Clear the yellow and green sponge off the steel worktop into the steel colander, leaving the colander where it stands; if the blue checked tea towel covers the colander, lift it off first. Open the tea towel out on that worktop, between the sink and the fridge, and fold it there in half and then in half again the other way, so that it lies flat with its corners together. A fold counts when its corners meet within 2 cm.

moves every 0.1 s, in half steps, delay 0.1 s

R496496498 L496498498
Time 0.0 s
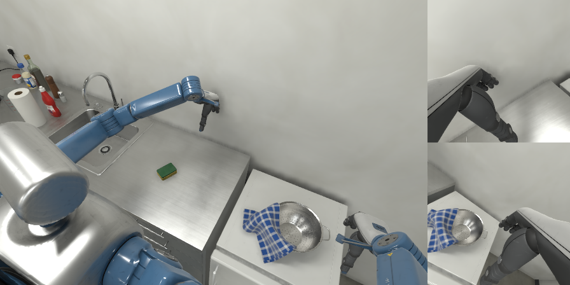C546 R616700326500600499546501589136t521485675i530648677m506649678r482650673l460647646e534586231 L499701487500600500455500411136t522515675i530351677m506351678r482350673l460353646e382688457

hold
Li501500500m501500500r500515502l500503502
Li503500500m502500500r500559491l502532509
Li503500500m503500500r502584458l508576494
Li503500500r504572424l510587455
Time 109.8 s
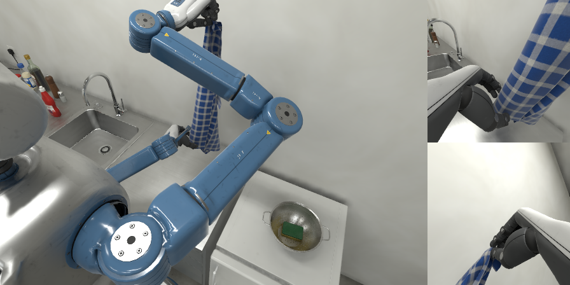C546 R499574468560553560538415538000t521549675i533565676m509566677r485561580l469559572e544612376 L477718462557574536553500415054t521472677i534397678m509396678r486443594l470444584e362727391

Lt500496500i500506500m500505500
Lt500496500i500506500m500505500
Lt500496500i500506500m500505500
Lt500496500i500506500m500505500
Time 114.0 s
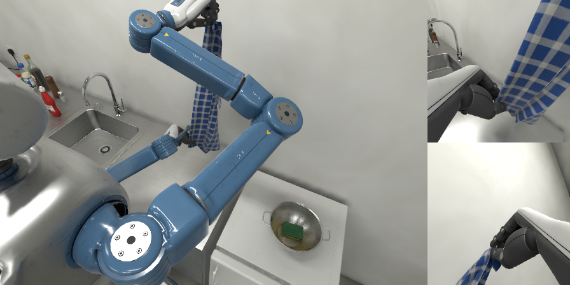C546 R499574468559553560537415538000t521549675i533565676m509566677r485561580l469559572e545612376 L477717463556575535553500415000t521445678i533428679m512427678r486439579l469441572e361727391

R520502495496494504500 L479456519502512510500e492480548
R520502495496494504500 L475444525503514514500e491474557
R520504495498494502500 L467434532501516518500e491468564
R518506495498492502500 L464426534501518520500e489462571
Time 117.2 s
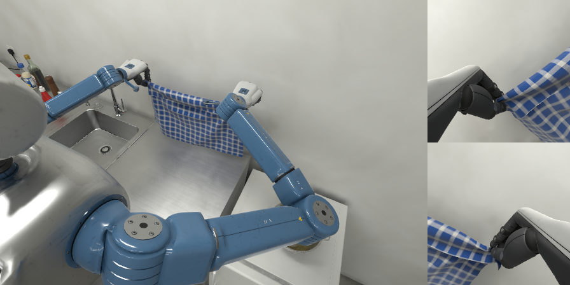C546 R539670472522587545539450577000t521549675i533565676m509566677r485561580l469559572e570658326 L413680536510586550461550423000t521446678i533429678m512427678r486439579l469441572e300678433

R500498500 L502496496
hold
L502496496
hold
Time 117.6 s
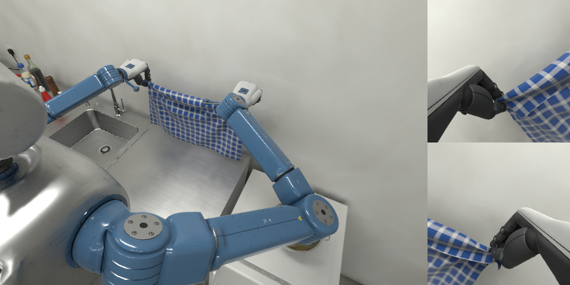C546 R539670473522587545539450577000t521549675i533565676m509566677r485561580l469559572e570658326 L414680536510586550461550423000t521446678i533429678m512427678r486439579l469441572e300678433

hold
hold
hold
hold
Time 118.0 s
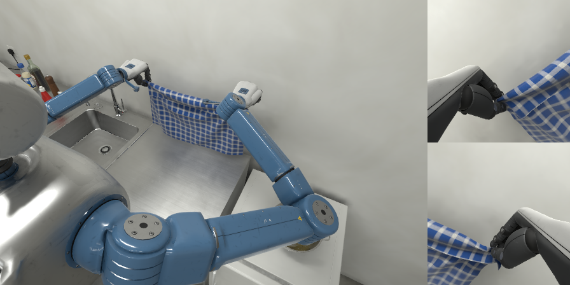C546 R539670472523587545539450577000t521549675i533565676m509566677r485561580l469559572e570658326 L414680536510586550461550423000t521446678i533429678m512427678r486439579l469441572e300678433

hold
hold
hold
hold
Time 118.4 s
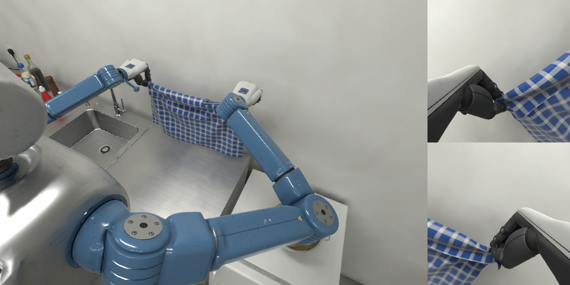C546 R539670473522587545539450577000t521549675i533565676m509566677r485561580l469559572e570658326 L414680536510586550461550423000t521446678i533429678m512427678r486439579l469441572e300678433

hold
hold
hold
hold
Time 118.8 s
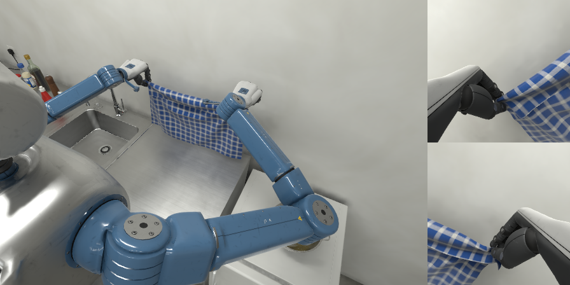C546 R539670472522587545539450577000t521549675i533565676m509566677r485561580l469559572e570658326 L414680536510586550461550423000t521446678i533429678m512427678r486439579l469441572e300678433

hold
hold
hold
hold
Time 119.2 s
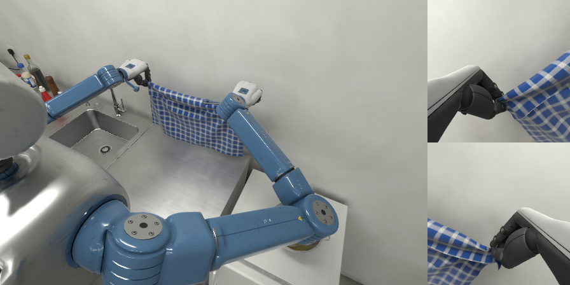C546 R539670472522587545539450577000t521549675i533565676m509566677r485561580l469559572e570658326 L414680536510586550461550423000t521446678i533429678m512427678r486439579l469441572e300678433

hold
hold
hold
hold
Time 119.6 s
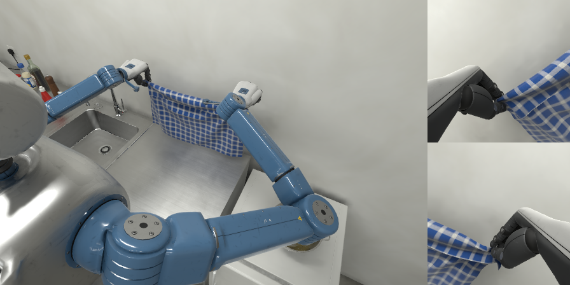C546 R539670472522587545539450577000t521549675i533565676m509566677r485561580l469559572e570658326 L414680536510586550461550423000t521446678i533429678m512427678r486439579l469441572e300678433

hold
hold
hold
hold
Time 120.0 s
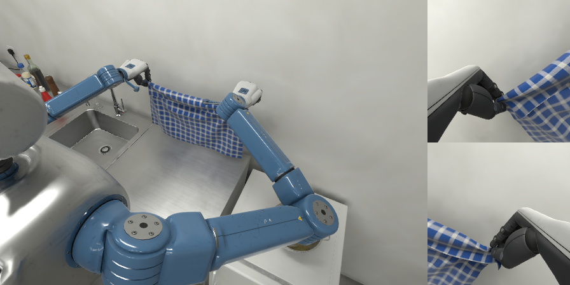C546 R539670473522587545539450577000t521549675i533565676m509566677r485561580l469559572e570658326 L414680536510586550461550423000t521446678i533429678m512427678r486439579l469441572e300678433

hold
hold
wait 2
R500498496 L500498494
R493508484498500500500 L493506484498502498500
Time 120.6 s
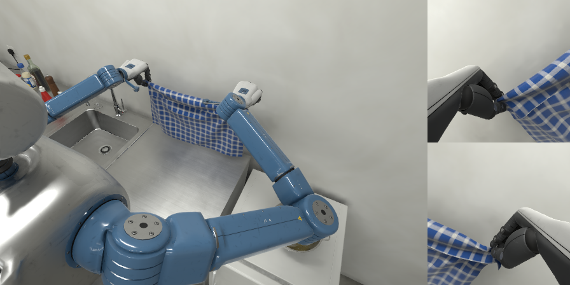C546 R539670473522587545539450577000t521549675i533565676m509566677r485561580l469559572e570658326 L414680536510586550461550423000t521446678i533429678m512427678r486439579l469441572e300678433

R486520469e503504486 L485518473496502498500
R478532451496500502500e505508476 L476528457496502498500
R471540439494500504500e505514470 L471536445494502498500
R469548433494500504500e502518466 L469542441492502498500
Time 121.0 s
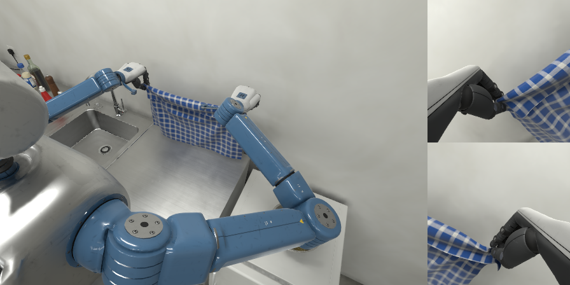C546 R536676465522588543540452578000t521549675i533565676m509566677r485561580l469559572e571660320 L411685529512587548461548422000t521446678i533429678m512427678r486439579l469441572e292679428

R469550435494500502500 L467544441490504498500
R469556437490500502500 L467550443488504501500
R469562437488500505500 L469554443488502503500e461488474
R471566437486500507500 L469558441486500505500
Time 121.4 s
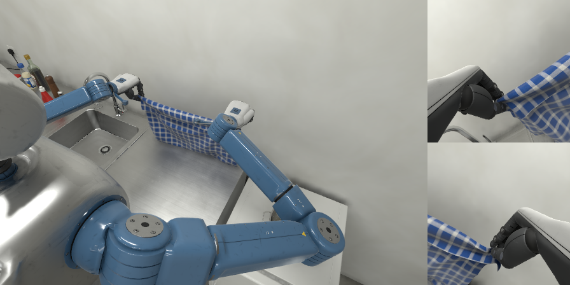C546 R529687451520590539541456580000t521549675i533565676m509566677r485561580l469559572e571664312 L404696517514590542459543420000t521446678i533429678m512427678r486439579l469441572e281677420

R471570435486500507500 L467558439484500505500
R469570435486500507500e499516472 L467560439484500505500
R469570435486500507500e499514474 L467560439484500505500
R471570437486500507500e497514474 L467562439484502507500
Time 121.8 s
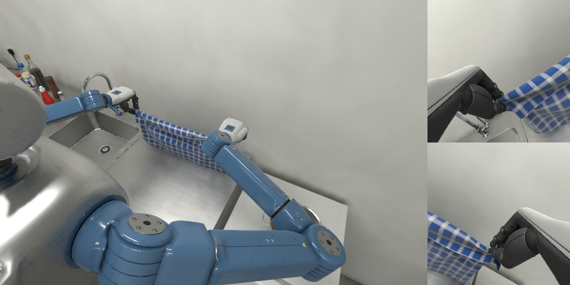C546 R523700439516593532542464583000t521549675i533565676m509566677r485561580l469559572e571667306 L398707506512593534458535416000t521446678i533429678m512427678r486439579l469441572e275674415

R471572437486500507500e493518474 L467562439484502507500
R471572439486500507500e493518474 L469562439484500507500
R471572437486500507500e493518474 L469562439482500505500
R471570437486500507500e493518476 L469560441484500505500
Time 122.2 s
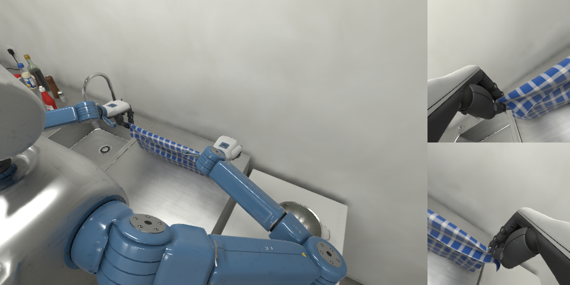C546 R516716426512597523544474586000t521549675i533565676m509566677r485561580l469559572e570670299 L391721492508597524457525413000t521445678i533429679m512427678r486439579l469441572e268671409

R469572437486500507500e493518476 L467560441484500505500
R469570437486500507500 L467562439484502507500
R469570437486500507500 L467562441484502507500
R471570437486500507500 L471560443484500505500
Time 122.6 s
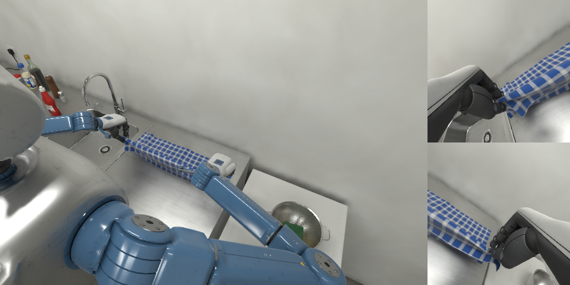C546 R509731412507599514545484588000t521549675i533565676m509566677r485561580l469559572e569674293 L384735480505599513455513412000t521445678i533429679m512427678r486439579l469441572e262667405

R471570439486500507500 L471556447486500505500
R475568443488500507500e493512480 L476552457488500507500
R478562451488500505500 L482548465488500507500
R482556459488500507500 L487544471488500507500
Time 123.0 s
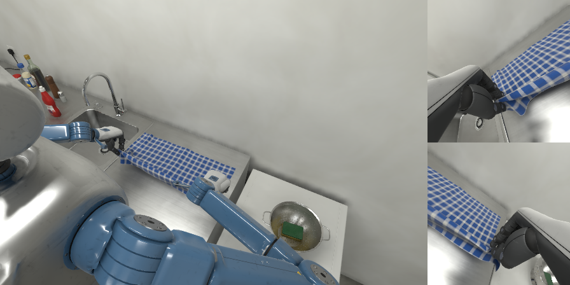C546 R503747399502600505545494589000t521549675i533565676m509566677r485561580l469559572e567678287 L378748468501600503455503411000t521445678i533429679m512427678r486439579l469441572e260666401

R484552467488500507500 L489542477490500504500
R491550474490500504500 L493540486
R493544482 L496538494500500500500
R498540492500498500500 L500534498504500498500e508520492
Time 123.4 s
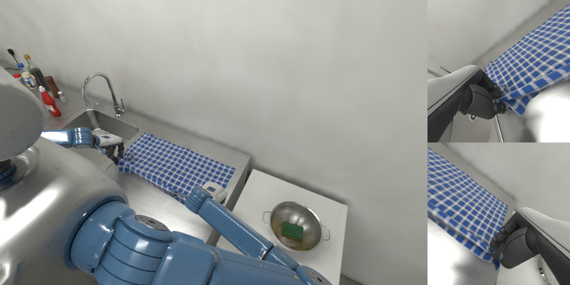C546 R499759391499600497546503589000t521549675i533565676m509566677r485561580l469559572e565681285 L376758464498600496455496411000t521445678i533429678m512427678r486439579l469441572e260669400

R502540498504500498500 L502534500506500498500
R502536502506500498500 L502532500506500498500
R502532500506500498500e494510498 L502528498506500498500
R502516500 L500516498504500498500
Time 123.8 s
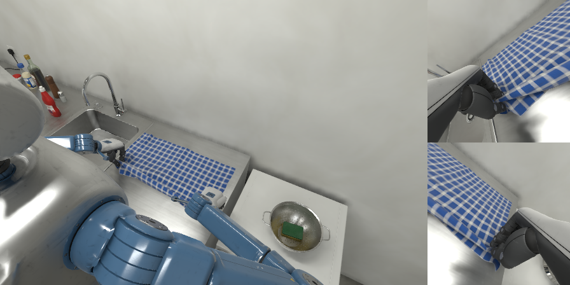C546 R499767391500600498545502589000t521549675i533565676m509566677r485561580l469559572e562684283 L376766464500600499455499411000t521445678i533429678m512427678r486439579l469441572e262673397

hold
hold
hold
hold
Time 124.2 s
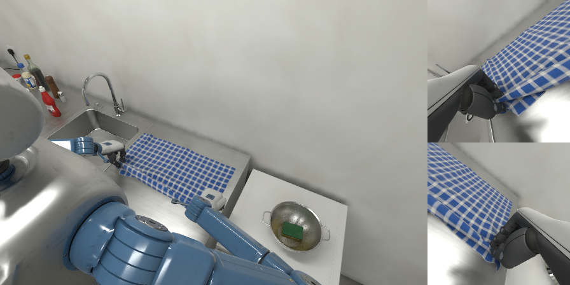C546 R499769391500600500545500589000t521549675i533565676m509566677r485561580l469559572e562684283 L376767464501600501455501411000t521445678i533429678m512427678r486439579l469441572e262674396

R500500498
hold
R500500498502500500500t503524491i497493497m499492494r500500501l500500501 Lt504467486i497514494m496513492r500500501l500500501
R500500496t501508497i501510502m500510499r500500504l501498503 L498502496t502489494i501493501m497497497r500501502l501502505
R498500494t500488501i501530503m500525502r500497507l501499506 L496502494t500517499i501476500m498481499r500502507l501503510
R498500492t500480502i502535502m500533503r500496511l501498506 L496500492t500527500i500473500m500473500r500503512l501502507
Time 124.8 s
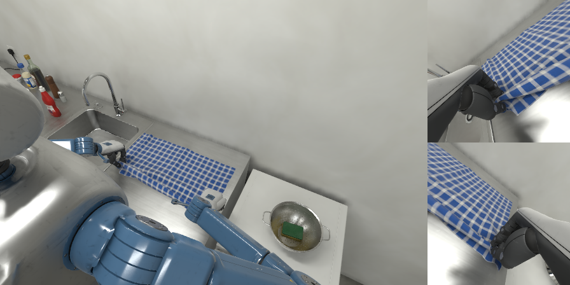C546 R499770391500600501545499589000t521551674i533568678m509571676r485561582l469558574e562685283 L376768464501600501455501411000t521444676i534425679m511424677r486440581l469442575e262674396

R498500492t500477503i501530499m500524501r500497509 L498498492t500530501i499475499m498473501
R498500492t500489501i499521497m500515500r500499507l500499503 L498498492t500516500i498479498m498486501r500501507l500500502
R496498494i499507499l500500502 L498498492t500507499i499488498m498496500l500500502
R498498494t500499500i499500500m500503500l501500502 L498498492t500503500i500498500l500500502
